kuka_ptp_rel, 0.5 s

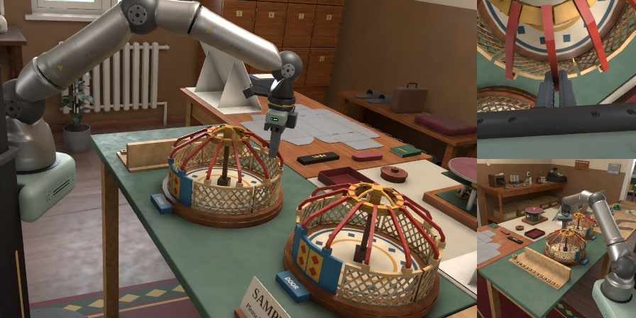R joints 79 45 1 66 -1 70 -163, 168 -628 144, 1 1 -100, 100 -9 1, 6. Torso joints 484. Base. Camera -963 -712 596, 91 14 -39, 19 -98 10

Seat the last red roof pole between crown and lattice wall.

PTP_REL {A1 0.25, A2 0.98, A3 0.20, A4 -1.61, A5 0.34, A6 1.99, A7 -0.24}
GRIP(0.0)
